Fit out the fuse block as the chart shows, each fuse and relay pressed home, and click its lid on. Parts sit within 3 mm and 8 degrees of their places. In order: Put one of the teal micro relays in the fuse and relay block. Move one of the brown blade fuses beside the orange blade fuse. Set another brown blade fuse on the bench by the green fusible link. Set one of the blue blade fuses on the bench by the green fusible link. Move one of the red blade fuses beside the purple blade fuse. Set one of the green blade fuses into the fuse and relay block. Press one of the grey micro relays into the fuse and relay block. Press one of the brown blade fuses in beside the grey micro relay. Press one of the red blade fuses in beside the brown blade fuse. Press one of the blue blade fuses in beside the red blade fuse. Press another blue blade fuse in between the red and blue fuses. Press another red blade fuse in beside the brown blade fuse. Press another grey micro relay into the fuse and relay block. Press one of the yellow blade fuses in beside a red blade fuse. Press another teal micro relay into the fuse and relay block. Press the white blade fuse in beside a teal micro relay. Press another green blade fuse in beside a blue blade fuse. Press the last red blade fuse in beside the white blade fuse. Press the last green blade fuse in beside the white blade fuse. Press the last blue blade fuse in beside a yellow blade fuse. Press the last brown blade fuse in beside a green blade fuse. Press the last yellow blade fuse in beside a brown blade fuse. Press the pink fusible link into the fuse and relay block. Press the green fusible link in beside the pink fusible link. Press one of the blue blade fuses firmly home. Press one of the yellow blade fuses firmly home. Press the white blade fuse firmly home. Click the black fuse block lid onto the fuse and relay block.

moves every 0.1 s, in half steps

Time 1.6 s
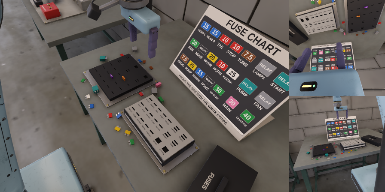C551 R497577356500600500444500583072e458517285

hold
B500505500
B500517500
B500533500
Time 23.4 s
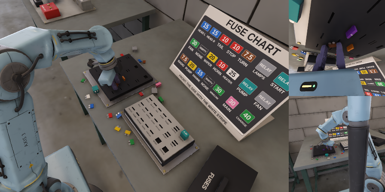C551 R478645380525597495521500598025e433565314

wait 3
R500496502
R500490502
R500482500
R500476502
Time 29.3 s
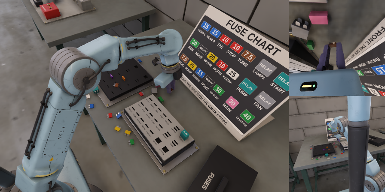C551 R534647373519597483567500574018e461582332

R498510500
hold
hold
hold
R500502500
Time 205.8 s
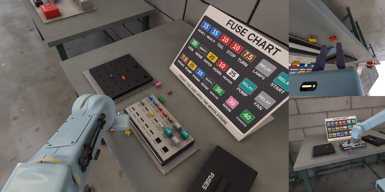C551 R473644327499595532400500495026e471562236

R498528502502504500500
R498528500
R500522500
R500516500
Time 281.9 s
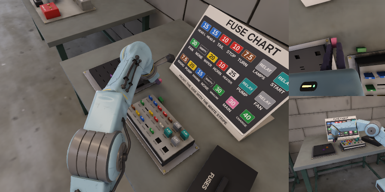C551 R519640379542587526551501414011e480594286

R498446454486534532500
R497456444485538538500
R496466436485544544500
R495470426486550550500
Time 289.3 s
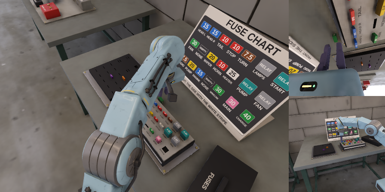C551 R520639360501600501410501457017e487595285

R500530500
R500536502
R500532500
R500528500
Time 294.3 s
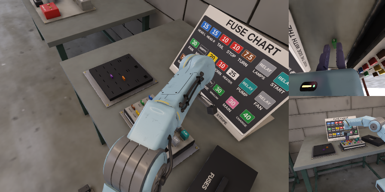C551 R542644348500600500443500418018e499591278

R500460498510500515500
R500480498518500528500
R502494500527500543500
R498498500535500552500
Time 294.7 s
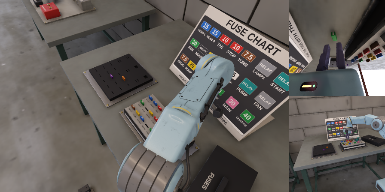C551 R541640348476596516444499417018e506590273

R500498498537500554500
R500498500534502548500
R500504500520502530500
R500510500508500513500
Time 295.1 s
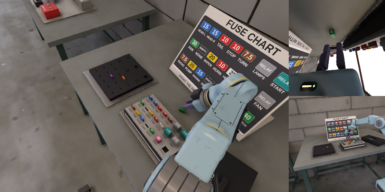C551 R541641347451580533443499418018e516590266

R498508502
hold
hold
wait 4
R500520500498502498500
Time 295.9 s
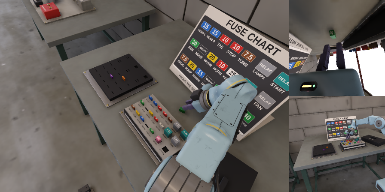C551 R541642347450580533443499418018e517590267

R498538500498502496500
R498536502
R500522500
R500514500e495502507
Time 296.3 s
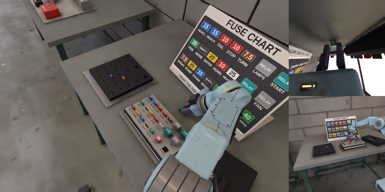C551 R541648348452581533443499418018e517591267

R500510500500500500482
hold
R502502502500500500491
R502500502
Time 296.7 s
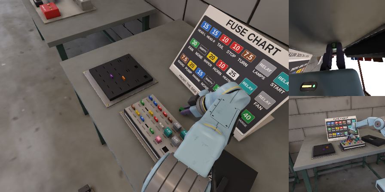C551 R541650348452581533443499418012e516592268

hold
hold
hold
hold
R500480500
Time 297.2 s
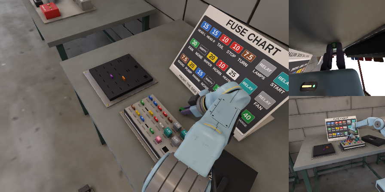C551 R541649348452581533443499418011e516592268

R498456498498502498500
R493426489493504489500
R487404477483506476500
R477404461471510461500
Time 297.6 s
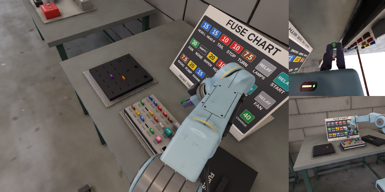C551 R540632344464589527439499421011e511586266

R469420447460514451500
R464436436453518445500
R466456434451518446500
R465474432449516448500
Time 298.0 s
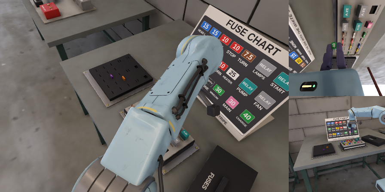C551 R532619330503600497429500429011e492576262

R465486432447516448500e420486504
R463498430443518451500
R463510432442518453500
R465524432442516455500
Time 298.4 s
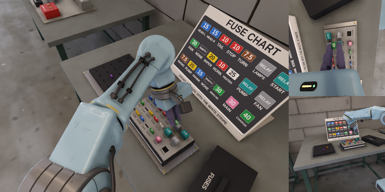C551 R524620315534583456420501440011e476574262

R464542434442516459500
R472556451458512471500
R484562470476506483500
R492548485489502493500
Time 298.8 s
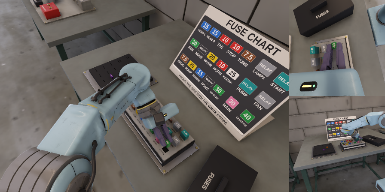C551 R520630306544561434416501445011e468576266

R496528497
R500512500
R500504500
hold
hold
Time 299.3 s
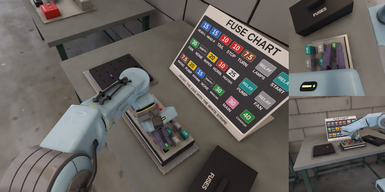C551 R519634305544560433416501446011e468577267

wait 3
R500504500
R500506500
R502506500
R502508500
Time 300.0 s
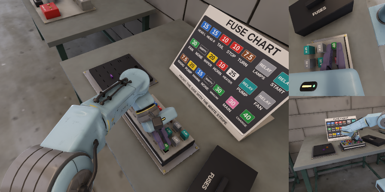C551 R519634305544560433416501446011e468577268

R500510500
R500510500
R500512498
R500514500
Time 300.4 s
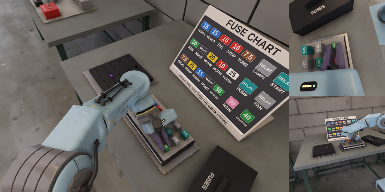C551 R519637305544560434416501445011e469577268

R500516502
R500518502
R500518502
R500518502
hold
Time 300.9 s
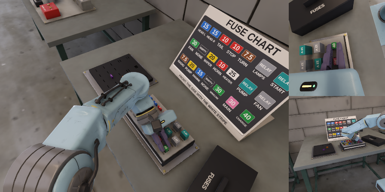C551 R519637305544560433416502446011e469578269

hold
R500510500500500502500
R500504500500500500510
R498502498502500500505
hold
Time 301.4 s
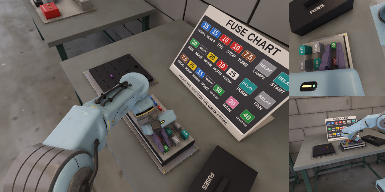C551 R519638305545559433416502446017e468578268

hold
R500498500
hold
hold
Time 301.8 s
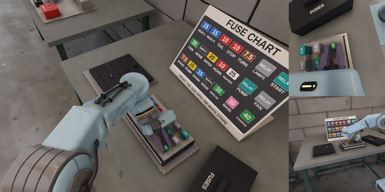C551 R519637305545560433416502446016e468577268

hold
hold
R500490500
R498478500
R500468500
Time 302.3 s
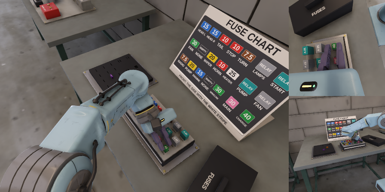C551 R519634305545560433416502446016e468577267

R500462502500500502497
R498468514507500505500
R496476535518500512500
R492484567533500522500
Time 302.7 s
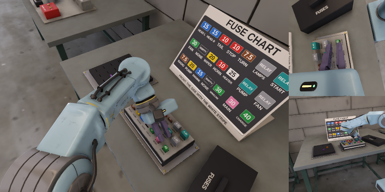C551 R518628311540569440416501446013e469576266

R488490596544500529500
R484494615551500534500
R484498619553500536500
R485502621553500534500
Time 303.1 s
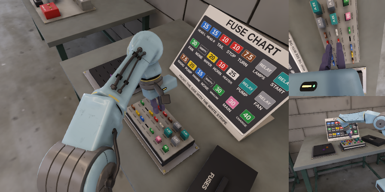C551 R514626335520594471416501446013e477581272

R484508619553500534500
R486514600544500529500
R491516576533500520500
R494518547520502512500
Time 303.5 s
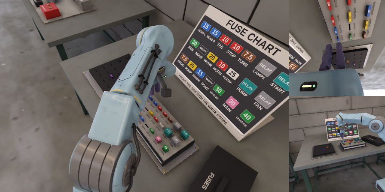C551 R512629354503600497416501446013e485588279

R498516518
R499510504502500502500
hold
hold
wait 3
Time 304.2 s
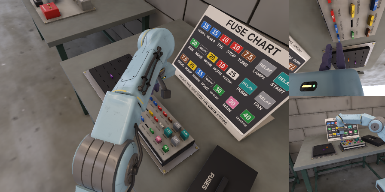C551 R512631356500600500416500446013e486588279

hold
R502510500
R502520500
R500520500
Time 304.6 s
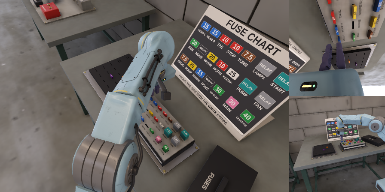C551 R512634356500600500416500446013e486588279

R498514500
R500512500
R500512500
R500512498
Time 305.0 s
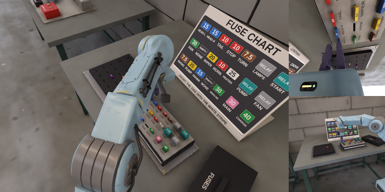C551 R512636356500600500416500446013e485588279

R498514500e490500503
R498512502
hold
hold
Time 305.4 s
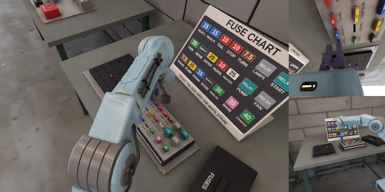C551 R512636356501600500416501446013e484588279

R498498502
R498486502
R498472502
R500464498
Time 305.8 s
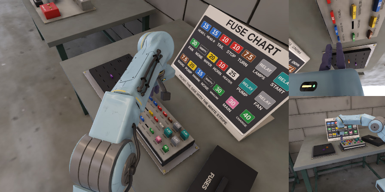C551 R512632356500600500416500446013e484588279

R501466492
R500470482
R499480456
R498490432
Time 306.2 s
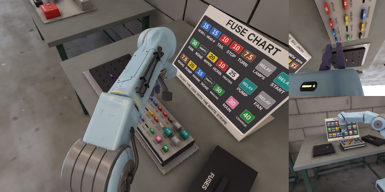C551 R512627351500600500416500446013e484584275

R499504430
R499516444
R498518470
R499514490
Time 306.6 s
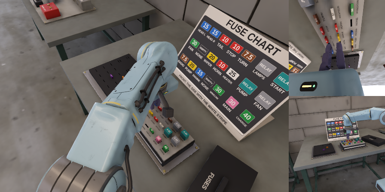C551 R511630339500600500416500446013e481575263

R500510500
hold
hold
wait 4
R500512500
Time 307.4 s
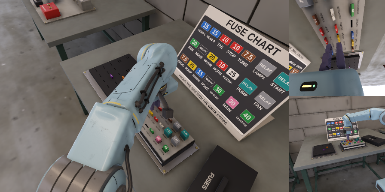C551 R512631339500600500416500446013e481575263

R500522500
R500522500
R500516500
R500512500
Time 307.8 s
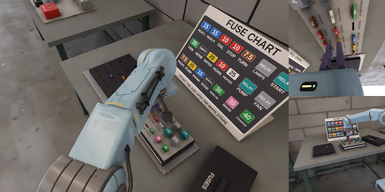C551 R512635339500600500416500446013e481575264

R500510502
R500512500
R500516500
hold
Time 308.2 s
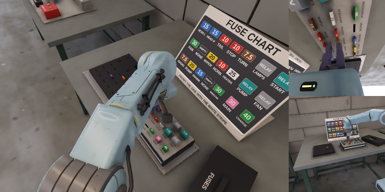C551 R512636339500600500416501446013e482575264

hold
hold
R498500502
R498486502
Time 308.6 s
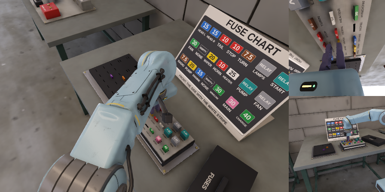C551 R512636339500600500416500446013e482575264

R498472502
R500464498
R505466491
R516472480
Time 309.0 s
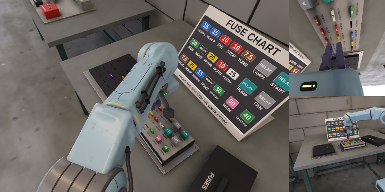C551 R512629338500600500416500446013e482574262

R529486456
R539500441
R531512454
R515520478
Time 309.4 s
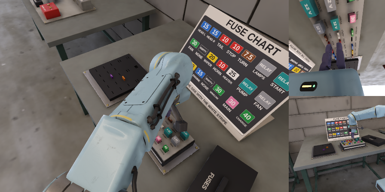C551 R519629328500600500416500446013e483570255

R503514494
R502504498
hold
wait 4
R500512500
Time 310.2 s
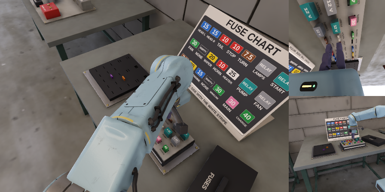C551 R519631328500600500416500446013e483570255

R500522500
R500522500498500500500
R500514500
R500512500
